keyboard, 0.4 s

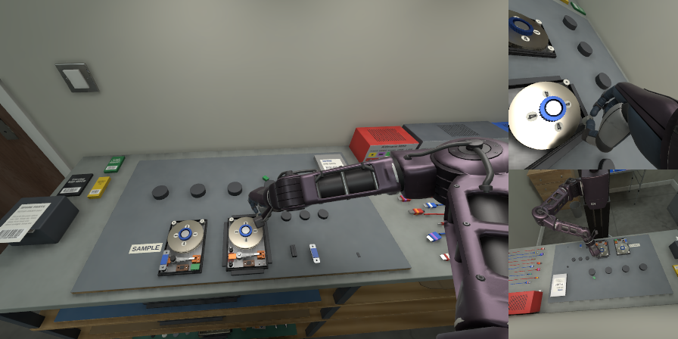R 12 490 344, 1 100 0, -56 1 83, 2, tips 15 28 90, 16 47 92, 6 38 52, -9 36 47, -18 35 43. Base. Camera 1371, 0 68 73, 100 0 0

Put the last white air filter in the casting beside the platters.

> d1 f3 l1 x2
